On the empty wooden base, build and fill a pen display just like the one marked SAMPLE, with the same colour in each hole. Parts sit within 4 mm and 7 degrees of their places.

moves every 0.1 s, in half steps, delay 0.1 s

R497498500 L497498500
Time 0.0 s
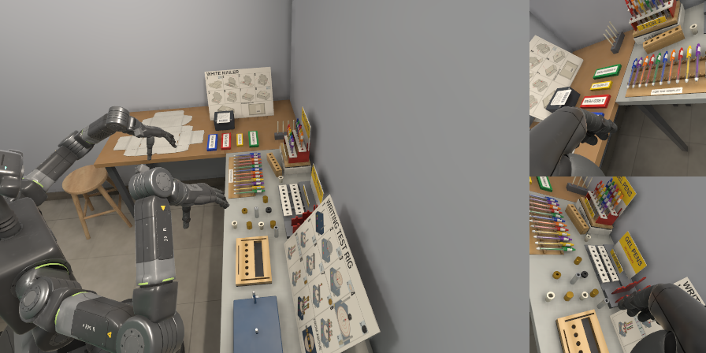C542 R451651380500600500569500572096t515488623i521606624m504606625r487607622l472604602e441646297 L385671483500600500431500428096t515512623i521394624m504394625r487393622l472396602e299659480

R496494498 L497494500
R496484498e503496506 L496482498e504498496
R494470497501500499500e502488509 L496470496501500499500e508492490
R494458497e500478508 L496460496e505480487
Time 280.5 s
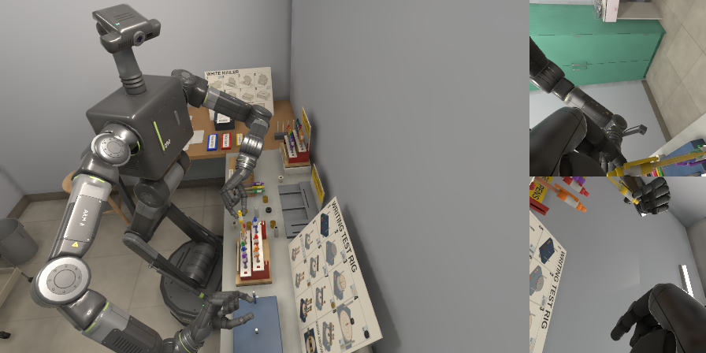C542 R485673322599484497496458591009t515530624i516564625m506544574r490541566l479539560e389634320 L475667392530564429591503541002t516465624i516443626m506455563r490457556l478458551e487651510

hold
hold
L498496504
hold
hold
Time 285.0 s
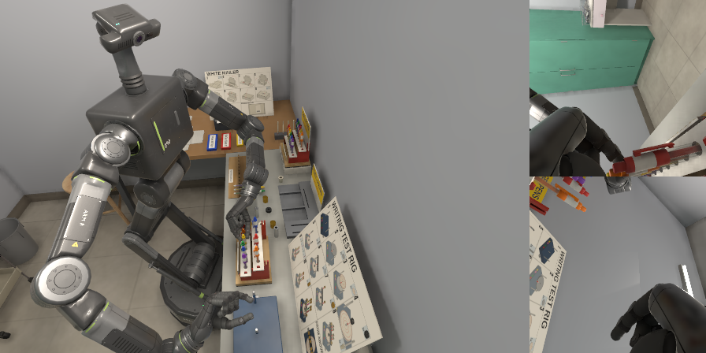C542 R485673322599484497496458591009t515530624i516564625m506544574r490541566l479539560e389634320 L475698392527565429593502538003t515467624i516442626m506455563r490457556l478458551e478664510

Lt501502500i500498500
Lt501504500i500496500
Lt500503500m500500502r500501501l500501501
Li499497500r501503503l500500503
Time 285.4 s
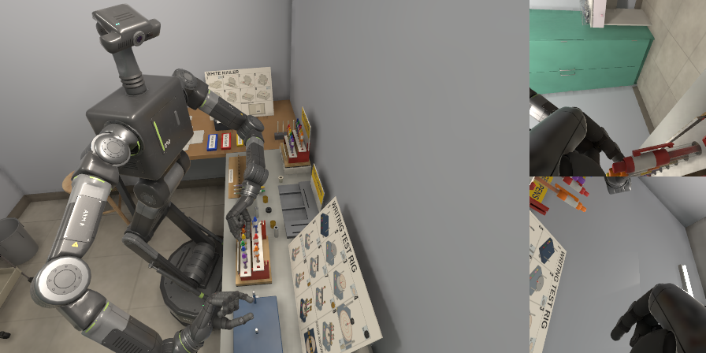C542 R485673322599484497496458591009t515530624i516564625m506544574r490541566l479539560e389634320 L475698392527565429593502538007t516469625i516439626m506455563r490457556l478458551e478664510

Lt499500500m500501507r500502506l500501504
Lm500501504l501502506
Lm500501507r500500503
Lm500500505r500500502l500500502
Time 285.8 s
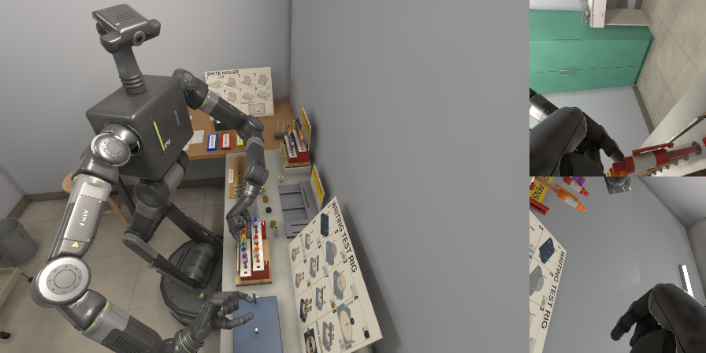C542 R485673322599484497496458591009t515530624i516564625m506544574r490541566l479539560e389634320 L475698392527565429593502538010t515470625i515436626m506456568r490460561l478459556e478664510

Lm500500505r500500502l500500502
Lr500500502
L499494501r500500502
L499478501r500500502l501501501
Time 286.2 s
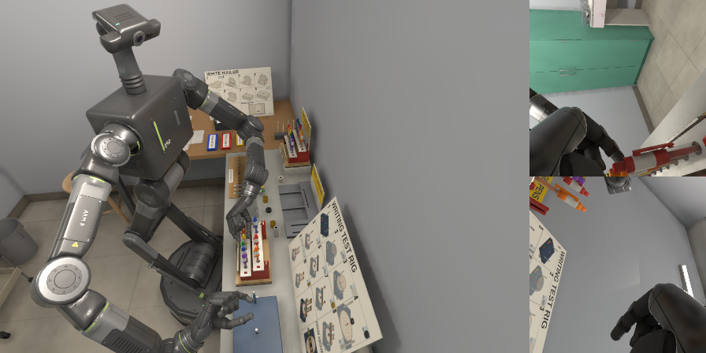C542 R485673322599484497496458591009t515530624i516564625m506544574r490541566l479539560e389634320 L475698392527565429593502538009t515470625i515436626m506457574r490460564l478460559e478664510

L500458503
L504446513501494510500
L505442523503488519500e516476518
L507450534504484526500e513480529
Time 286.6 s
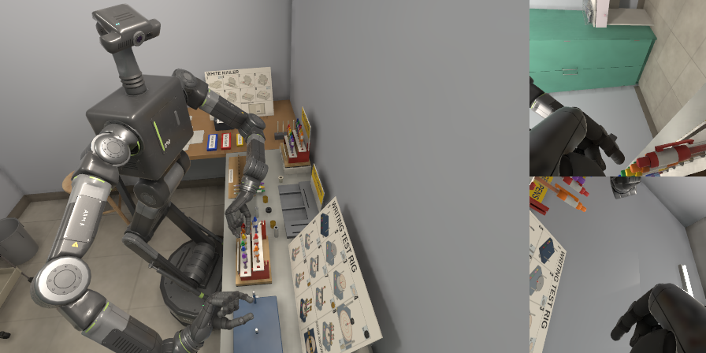C542 R485673322599484497496458591009t515530624i516564625m506544574r490541566l479539560e389634320 L475691393527566430592504539009t515470625i515436626m506457574r490460566l479461560e480662511

L508460544506482530500
L510472564507480534500
L512478581504480534500
L514488598506482533500
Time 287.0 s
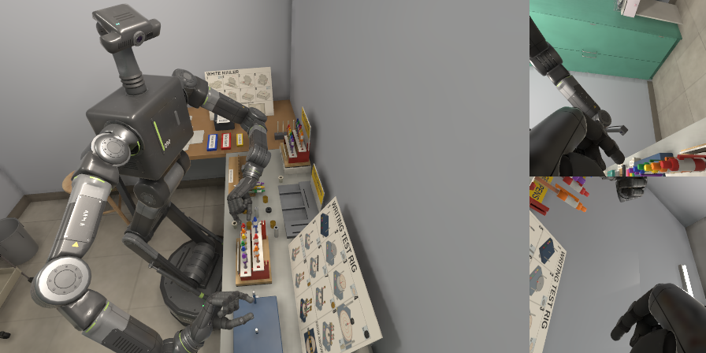C542 R485673322599484497496458591009t515530624i516564625m506544574r490541566l479539560e389634320 L476683402521574436583521551009t515470625i515436626m506457574r490460566l479461560e481659520

L516494607506482530500
L519496613504482529500
L518498611504484529500e460478599
L518500611504484529500e459470594
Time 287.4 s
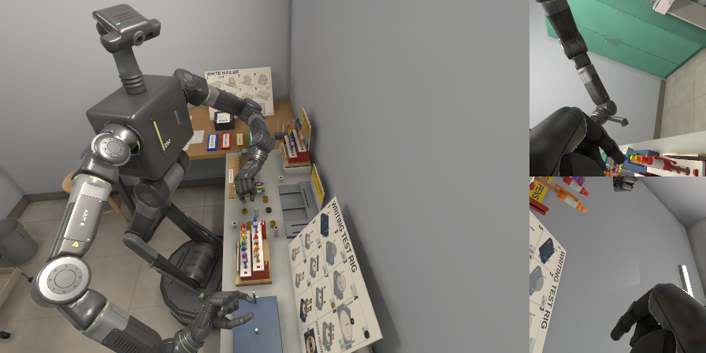C542 R485673322599484497496458591009t515530624i516564625m506544574r490541566l479539560e389634320 L479681424512579440569537563009t515470625i515436626m506457574r490460566l479461560e474657541

L519500613506484530500
L518498611506484530500
L519498613507484529500
L519500613506482527500
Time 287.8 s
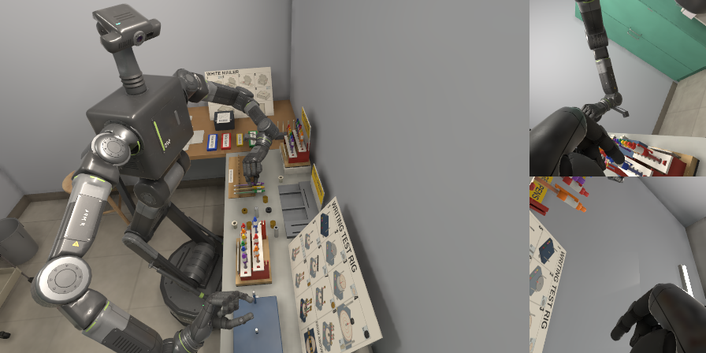C542 R485673322599484497496458591009t515530624i516564625m506544574r490541566l479539560e389634320 L482681447501583444552547571009t515470625i515436626m506457574r490460566l479461560e464651560

L520502614504482529500
L517504614506484530500e454448556
L519510610506484530500e461446546
L518530600507482531500
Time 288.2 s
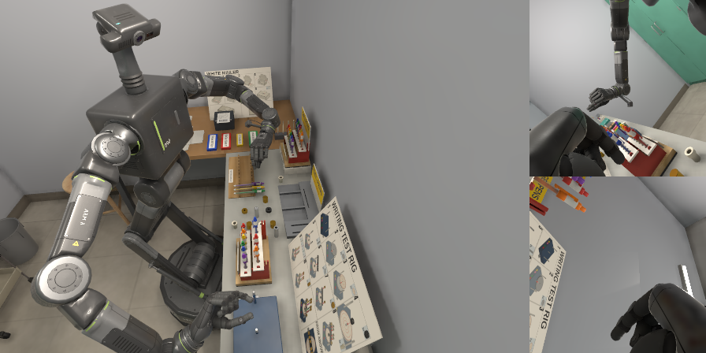C542 R485673322599484497496458591009t515530624i516564625m506544574r490541566l479539560e389634320 L485681471491584446532553578009t515470625i515436626m506457574r490460566l479461560e453641573

L517554587507480534500
L512580567506480533500
L509596549506482530500
L507602534506484527500
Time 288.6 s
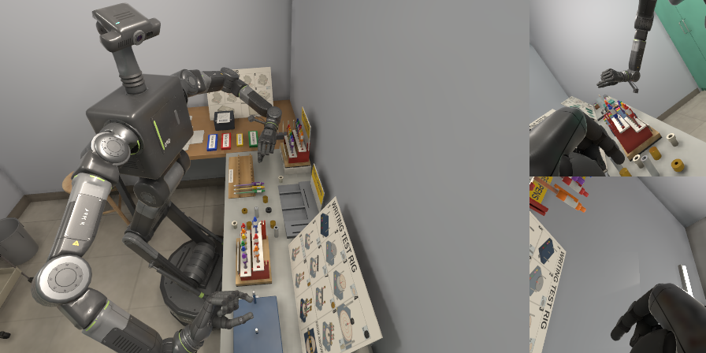C542 R485673322599484497496458591009t515530624i516564625m506544574r490541566l479539560e390634320 L488691489479582447508555583009t515470625i515436626m506457574r490460566l479461560e448637578

L506594524506488522500
L502574514504492513500e507534480
L500552506
L501524501
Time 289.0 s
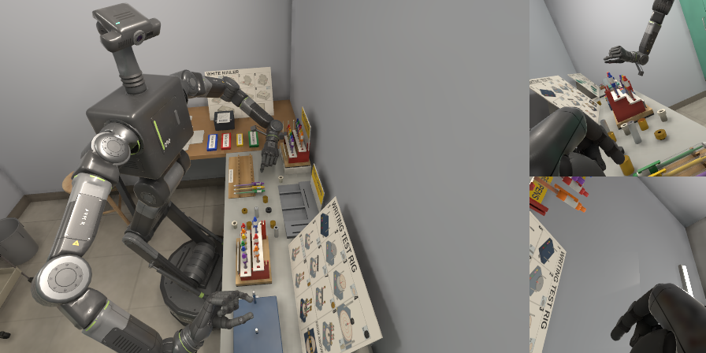C542 R485673322599484497496458591009t515530624i516564625m506544574r490541566l479539560e389634320 L489711495471580447492553584009t515470625i515436626m506457574r490460566l479461560e448647573

hold
hold
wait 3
L501500499
hold
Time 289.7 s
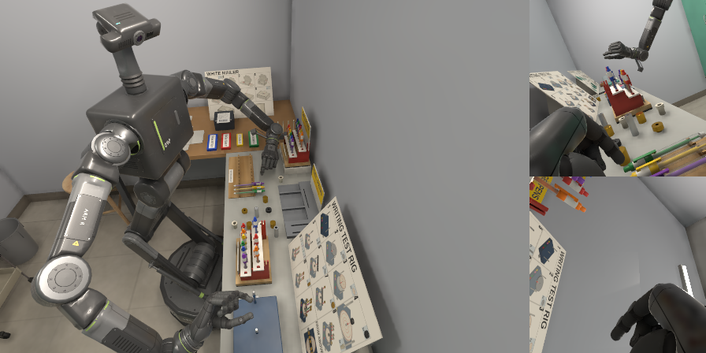C542 R485673322599484497496458591009t515530624i516564625m506544574r490541566l479539560e389634320 L489714495471580448491552585009t515470625i515436626m506457574r490460566l479461560e448648572

hold
hold
L499516496
L496534490
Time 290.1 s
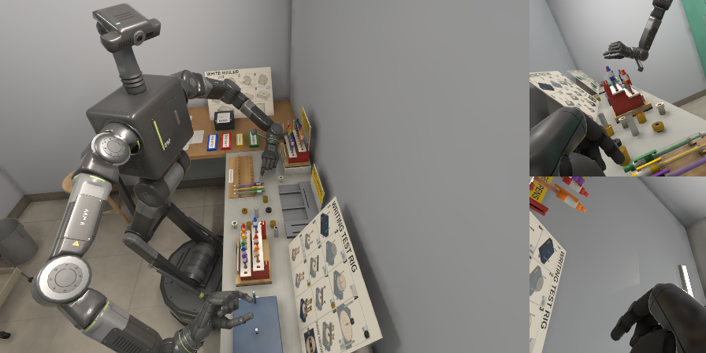C542 R485673322599484497496458591009t515530624i516564625m506544574r490541566l479539560e389634320 L489714495471580448491552585009t515470625i515436626m506457574r490460566l479461560e448648572

L491542484
L489542483
L491536484
L492528488
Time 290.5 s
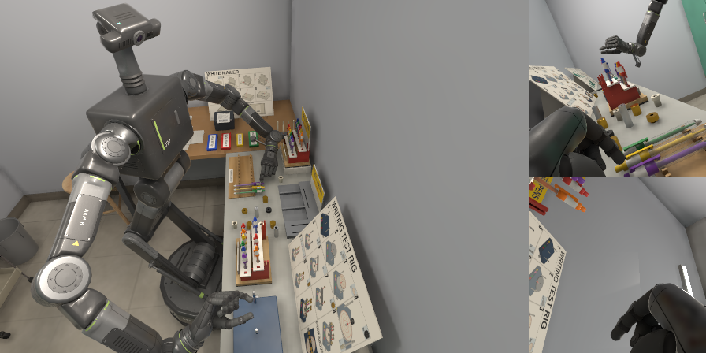C542 R485673322599484497496458591009t515530624i516564625m506544574r490541566l479539560e389634320 L487723491471580447491553585009t515470625i515436626m506457574r490460566l479461560e448654569

L496514493
L497504497
L500500500500502500500
hold
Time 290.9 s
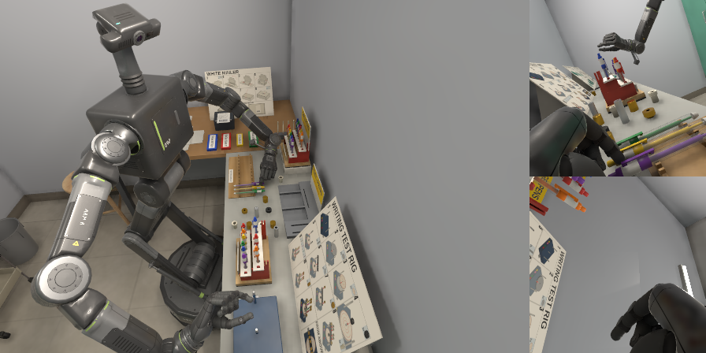C542 R485673322599484497496458591009t515530624i516564625m506544574r490541566l479539560e389634320 L486726490471580448491552585009t515470625i515436626m506457574r490460566l479461560e448657567

hold
Lt500497500i500504500
Lt500495500i501506500
Lt500495500i501506500
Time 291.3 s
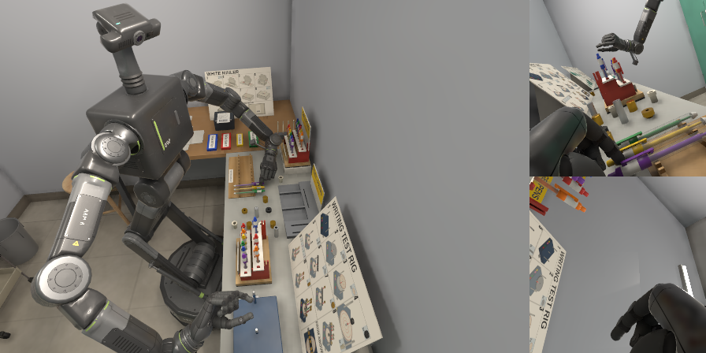C542 R485673322599484497496458591009t515530624i516564625m506544574r490541566l479539560e389634320 L487726490471580448492552585007t515469625i515438626m506457574r490460566l479461560e449657566

Lt500495500i501507500
Lt500499499i500503499
Lt500499499m500500499r500500499l500500499
hold
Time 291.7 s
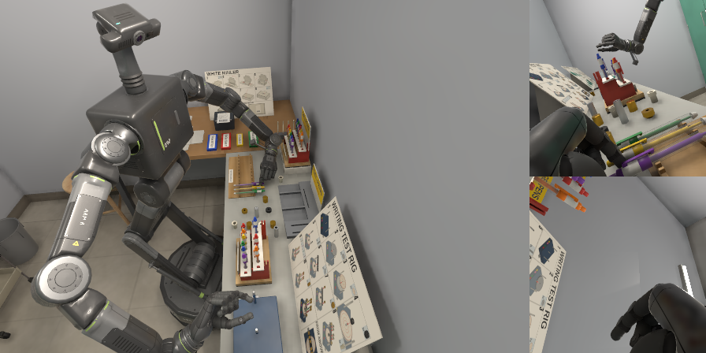C542 R485673322599484497496458591009t515530624i516564625m506544574r490541566l479539560e389634320 L487726490471580448492552585003t515467625i516442626m506457574r490460566l479461560e449657566

Ll500500498
L500498500m500500499
L500492500503502500500
L500488500507506499500
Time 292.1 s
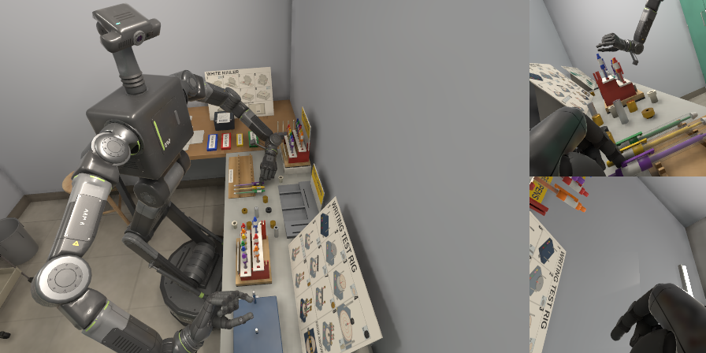C542 R485673322599484497496458591009t515530624i516564625m506544574r490541566l479539560e389634320 L486726490471580448492552585003t515467624i516442626m507456573r490460565l478461558e449657566

L499484499510508499500
L499482499511508498500
L499480499511508498500
L499480499513508499500
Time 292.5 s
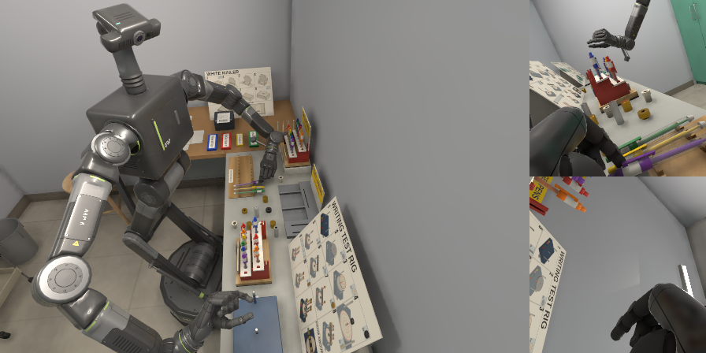C542 R485673322599484497496458591009t515530624i516564625m506544574r490541566l479539560e389634320 L486723490469584456497546589003t515467624i516442626m507456573r490460565l478461558e450654568

L497478497513508499500
L494476497516508499500
L494478497513506499500
L496482498510504499500e511478506
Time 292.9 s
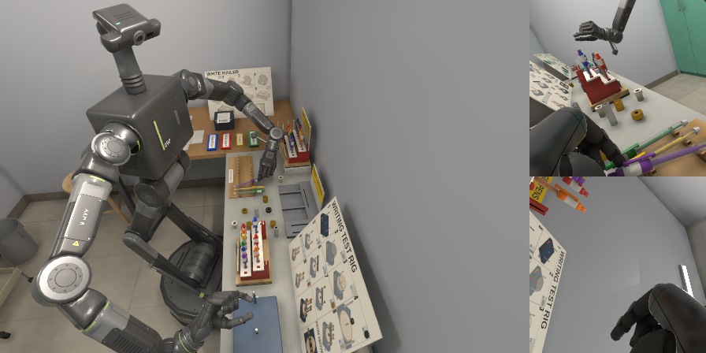C542 R485673322599484497496458591009t515530624i516564625m506544574r490541566l479539560e389634320 L485718489467588466503536593003t515467624i516442626m507456573r490460565l478461558e452650569

hold
hold
hold
L501498501500500500500
hold
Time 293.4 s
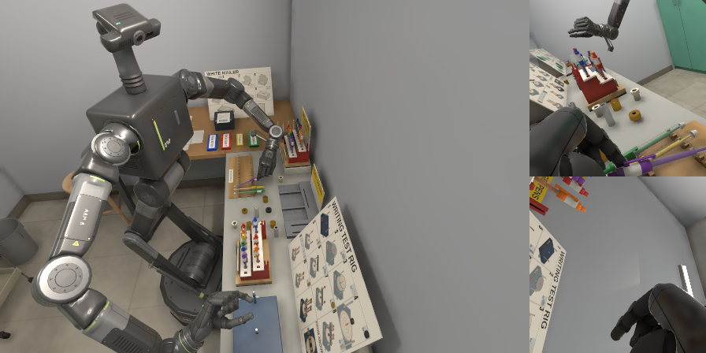C542 R485673322599484497496458591009t515530624i516564625m506544574r490541566l479539560e389634320 L485717489467589470504533594003t515467624i516442626m507456573r490460565l478461558e454647570

L500496500t500496499i500503499
L500480500t500491498i501507498m500500498r500499498l501499499
L500460500t501487496i502511496m500500497r500500497l501499497
L500440500499502499500m500500497r500500497
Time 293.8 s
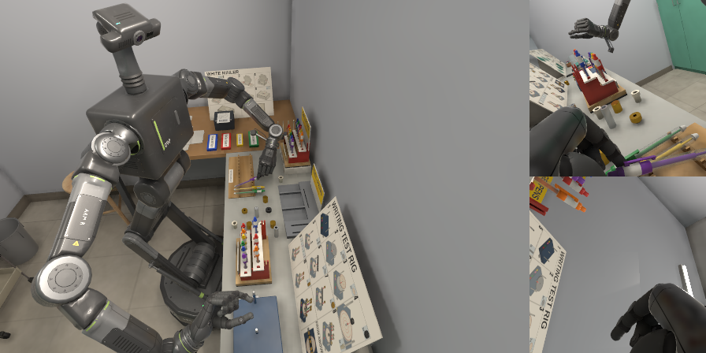C542 R485673322599484497496458591009t515530624i516564625m506544574r490541566l479539560e389634320 L485714489467589470504533594002t515466624i516442625m507456572r490460564l479461557e454646570

L499428499497506494500i502511496m500500497r500500497l500500498
L499416493492512485500m500500497r500500497l500500498
L498408489487518480500m500500497l500499498
L496406487486522475500m500500497r500499497l500499498
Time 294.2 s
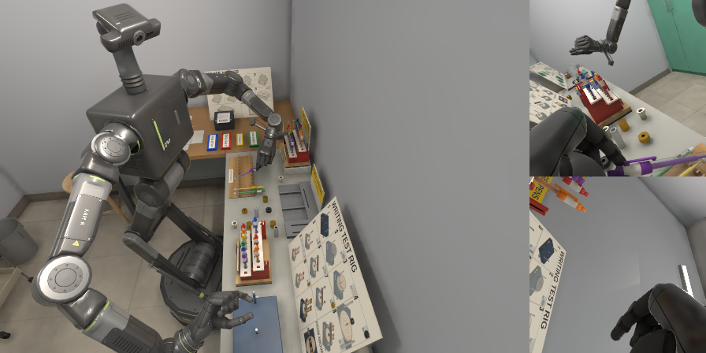C542 R485673322599484497496458591009t515530624i516564625m506544574r490541566l479539560e389634320 L485699488472591468512536592001t515465624i516442625m507456568r490460560l479460554e453639574

L498408486486524475500
L498408486486524475500m500500497r500499498l500499498e505468509
L498410486484522474500
L499410487484522474500
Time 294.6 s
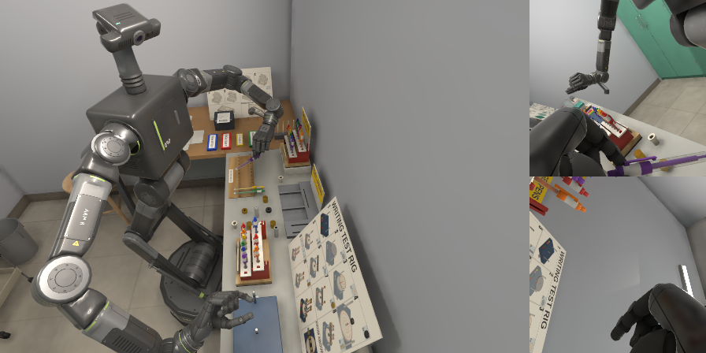C542 R485673322599484497496458591009t515530624i516564625m506544574r490541566l479539560e389634320 L485679485484592463535540585001t515465624i516442625m507456564r490459557l478459552e453633577

L498410486484522474500m500499499r500499499
L498414480486522475500
L498420472486522475500
L499432452486524475500
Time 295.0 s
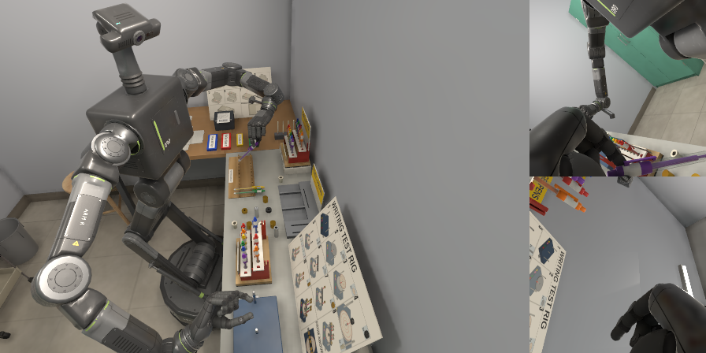C542 R485673322599484497496458591009t515530624i516564625m506544574r490541566l479539560e389634320 L485661481495589455555540573001t515465624i516442625m507455563r490458556l478458551e454629577

L500448435484524474500
L498466415486522475500e561532445
L500480402487520477500e567534431
L499492395487518480500e566536421
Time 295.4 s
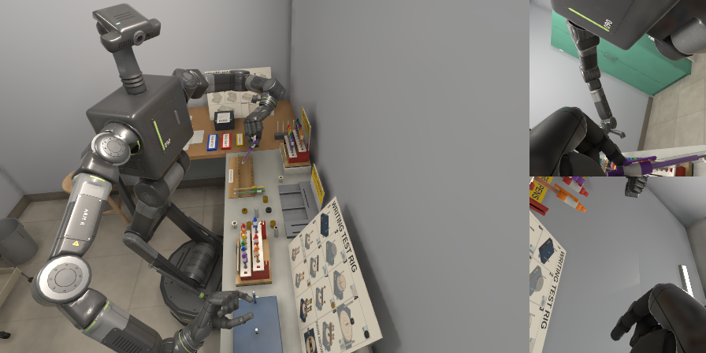C542 R485673322599484497496458591009t515530624i516564625m506544574r490541566l479539560e389634320 L485651465503585447573534559001t515465624i516442625m507455563r490458556l478458551e464634569

L499498395487516480500e561534415
L498500394487516480500e557528411
L499500395487516480500
L499500395488518478500
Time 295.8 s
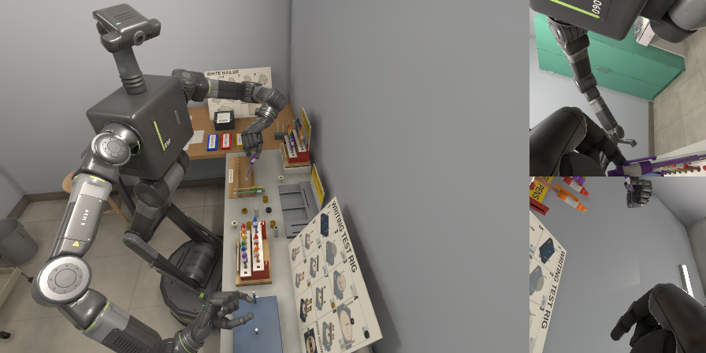C542 R485673322599484497496458591009t515530624i516564625m506544574r490541566l479539560e389634320 L485651442508579439584527546001t515465624i516442625m507455563r490458556l478458551e478641551

L501500397488518478500
L499500398488516478500
L499500398487516480500e527502405
L498500397487516480500e523496401
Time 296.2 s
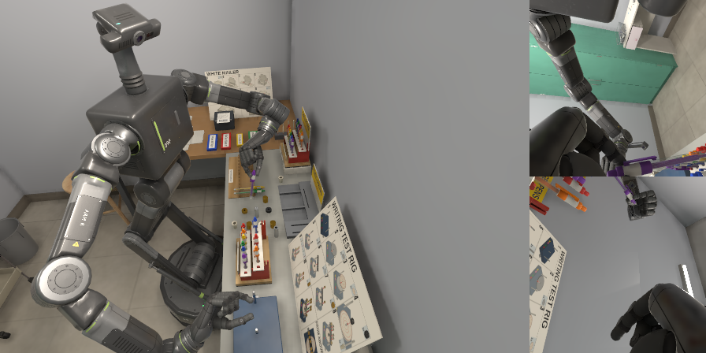C542 R485673322599484497496458591009t515530624i516564625m506544574r490541566l479539560e389634320 L486651420511573432593517533001t515465624i516442625m507455563r490458556l478458551e487644531

L499500398487516480500e517496400
L500508405489514483500
L501520418491512484500
L498538450493508490500
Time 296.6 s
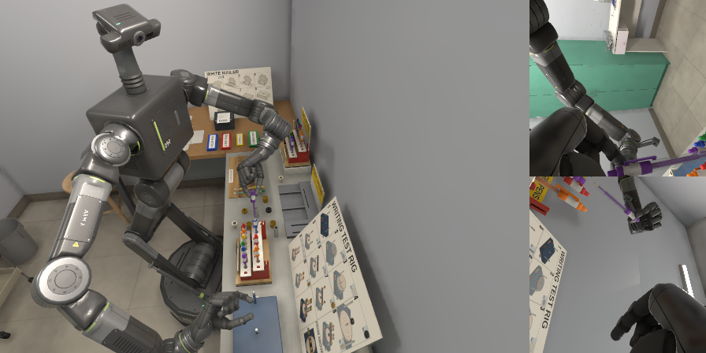C542 R485673322599484497496458591009t515530624i516564625m506544574r490541566l479539560e389634320 L486652398512566426598506521001t515465624i516442625m507455563r490458556l478458551e491644510

L498554483
L500562503
L500560506
L498552504
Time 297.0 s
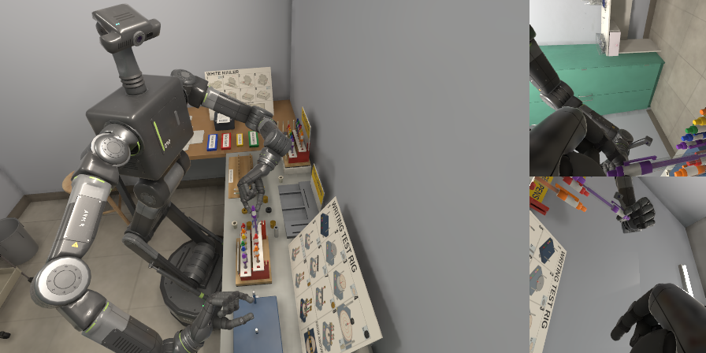C542 R485673322599484497496458591009t515530624i516564625m506544574r490541566l479539560e389634320 L486664393512564424598504518001t515465624i516442625m507455563r490458556l478458551e488649504

L499542501t502490497r499499499e491512502
L499522501e497504500
hold
hold
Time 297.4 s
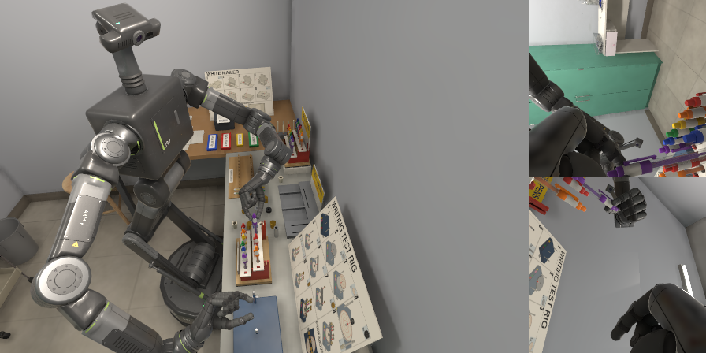C542 R485673322599484497496458591009t515530624i516564625m506544574r490541566l479539560e389634320 L486671393512564424598504518001t515465624i516442625m507455563r490457556l478458551e486652505

hold
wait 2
L497498503
L496498504
hold
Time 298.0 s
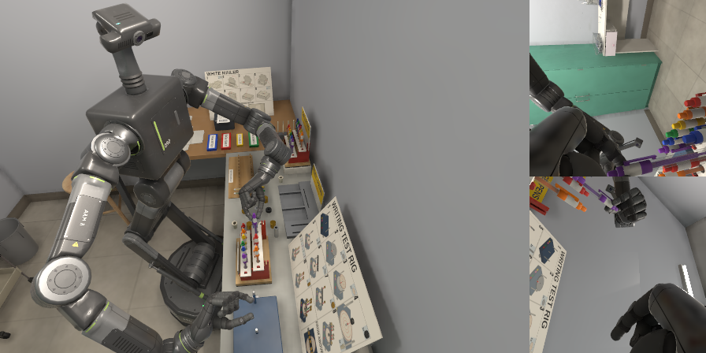C542 R485673322599484497496458591009t515530624i516564625m506544574r490541566l479539560e389634320 L486671393512564424598504519001t516465624i516442625m507455563r490457556l478458551e486652505

hold
hold
L501500501501504499500
L503502503503508500500
L503506503503506500500
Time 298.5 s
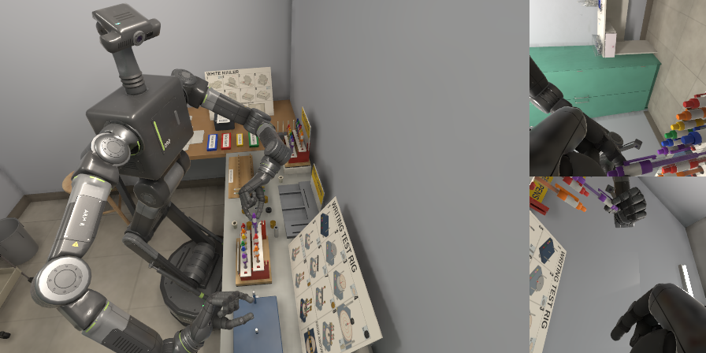C542 R485673322599484497496458591009t515530624i516564625m506544574r490541566l479539560e389634320 L486671393511564424599503517001t516465624i516442625m507455563r490457556l478458551e486652505

L500510503503504500500
L499512501
L499514501
L498514504
